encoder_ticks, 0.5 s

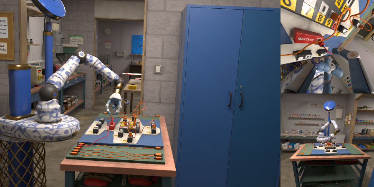R joints -83 44 -38 95 -7 74 125, 372 254 137, 14 -65 -75, 23 -72 66, 33, tips 0 28 102, 20 11 146, -20 11 147. Torso joints 574. Base. Camera 1150 -1338 555, -34 93 -15, 93 35 4
1101,2551,1611,3123,1963,2893,3469,33,0,28,102,20,11,146,-20,11,147,574,0,0,2048

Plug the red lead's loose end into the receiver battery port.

1227,2372,1652,3220,1935,2912,3111,33,0,28,102,20,11,146,-19,11,147,574,0,0,2048
